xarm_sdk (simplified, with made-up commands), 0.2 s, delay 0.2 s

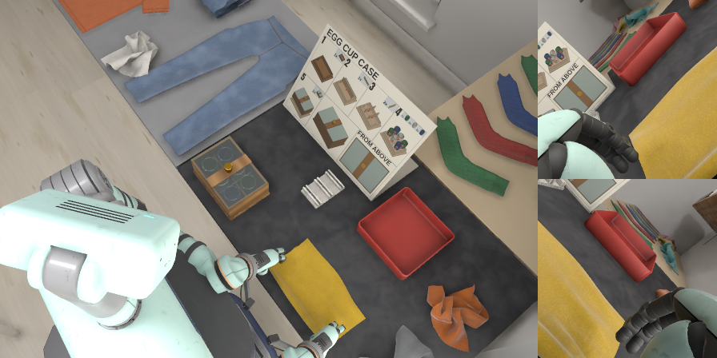R 312 -191 54, 17 1 -98, 98 3 18, 32, tips 12 17 105, 18 62 106, 3 62 106. L 306 27 54, 17 0 -99, -98 -3 -17, 34, tips 12 -16 105, 18 -63 105, 4 -63 105. Base. Camera 122 -228 1228, 24 36 -90, 82 -57 0
right.set_servo_cartesian([311.7, -191.4, 54.4, 169.9, -0.1, 91.8])
right.set_gripper_position(338)
right.move_thumb(12.2, 17.0, 104.7)
right.move_index(17.7, 61.6, 105.5)
right.move_middle(3.4, 61.7, 105.5)
left.set_servo_cartesian([306.2, 27.2, 53.9, -170.2, -0.3, -88.2])
left.set_gripper_position(359)
left.move_thumb(12.3, -16.2, 104.5)
left.move_index(17.7, -62.9, 105.5)
left.move_middle(3.8, -62.9, 105.4)
base.move(0.0, 0.0, 0.0)

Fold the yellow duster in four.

right.set_servo_cartesian([332.6, -191.0, 81.9, 169.9, -0.1, 91.8])
right.set_gripper_position(419)
right.move_thumb(12.3, 13.4, 104.6)
right.move_index(17.7, 65.0, 105.5)
right.move_middle(3.3, 65.0, 105.5)
left.set_servo_cartesian([326.8, 27.9, 81.2, -170.1, -0.3, -88.2])
left.set_gripper_position(427)
left.move_thumb(12.4, -12.6, 104.5)
left.move_index(17.7, -65.6, 105.4)
left.move_middle(3.8, -66.0, 105.3)
